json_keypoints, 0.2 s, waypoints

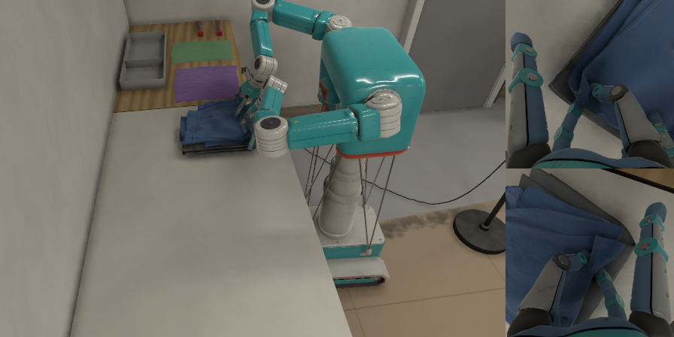R 436 -179 63, 43 -15 -89, -84 29 -46, 4, tips 0 -8 124, 81 0 120, 0 10 124, -85 0 118. L 422 8 61, 45 1 -90, 89 5 45, 4, tips 0 7 123, 83 0 119, 0 -11 123, -80 0 119. Base. Camera 477 1123 946, -5 -72 -69, -100 7 0
{"right": {"points": [384.1, -161.2, 169.9, 446.2, -182.8, 68.8, 426.0, -175.8, 57.7], "thumb": [0.0, -7.5, 123.7], "index": [81.2, 0.0, 119.9], "middle": [0.0, 10.0, 123.7], "ring": [-84.8, 0.0, 117.7]}, "left": {"points": [368.3, 7.1, 168.1, 432.5, 8.9, 66.1, 410.9, 7.8, 55.3], "thumb": [0.0, 6.7, 122.6], "index": [82.6, 0.0, 119.1], "middle": [0.0, -10.8, 122.5], "ring": [-80.2, 0.0, 119.2]}, "base": [0.0, 0.0, 0.000]}

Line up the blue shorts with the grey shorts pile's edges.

{"right": {"points": [383.6, -161.9, 169.6, 443.8, -183.1, 67.5, 426.9, -177.3, 58.3], "thumb": [0.0, -6.5, 120.8], "index": [94.2, 0.0, 110.8], "middle": [0.0, 5.0, 119.7], "ring": [-88.8, 0.0, 114.7]}, "left": {"points": [368.3, 7.2, 167.8, 430.6, 9.3, 64.7, 412.7, 8.4, 55.8], "thumb": [0.0, 6.8, 121.6], "index": [90.6, 0.0, 113.1], "middle": [0.0, -6.8, 120.5], "ring": [-91.2, 0.0, 112.2]}}
